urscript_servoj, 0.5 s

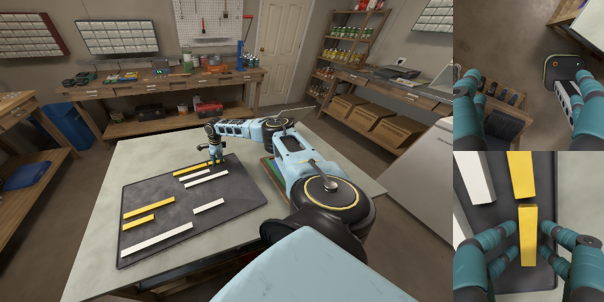R joints 74 54 -93 60 90 -71 36, 537 -443 26, 0 0 -100, 86 -51 0, 28, tips 19 -22 131, 19 22 131, -19 22 131, -19 -22 131. L joints 71 83 -46 108 -84 114 -64, 393 411 303, 0 0 -100, 0 -100 0, 112, tips 19 66 131, 19 -66 131, -19 -66 131, -19 66 131. Torso joints 729. Base. Head -47 42. Camera 110 -61 615, 50 -55 -67, -73 -68 0
servoj([1.2864, 0.9501, -1.6180, 1.0394, 1.5704, -1.2399, 0.6271]) # right
rq_move(191) # right
set_thumb([0.019, -0.022, 0.131]) # right
set_index([0.019, 0.022, 0.131]) # right
set_middle([-0.019, 0.022, 0.131]) # right
set_ring([-0.019, -0.022, 0.131]) # right
servoj([1.2401, 1.4402, -0.8102, 1.8829, -1.4732, 1.9941, -1.1231]) # left
rq_move(0) # left
set_thumb([0.019, 0.066, 0.131]) # left
set_index([0.019, -0.066, 0.131]) # left
set_middle([-0.019, -0.066, 0.131]) # left
set_ring([-0.019, 0.066, 0.131]) # left
set_torso([0.729])
set_base([0.000, 0.000, 0.0000])
set_head([-0.8247, 0.7325])

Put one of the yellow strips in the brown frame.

servoj([1.2870, 0.9513, -1.6174, 1.0394, 1.5705, -1.2410, 0.6258]) # right
rq_move(246) # right
set_thumb([0.019, -0.014, 0.130]) # right
set_index([0.019, 0.012, 0.129]) # right
set_middle([-0.019, 0.010, 0.129]) # right
set_ring([-0.019, -0.010, 0.129]) # right
set_base([0.000, 0.000, 0.0002])
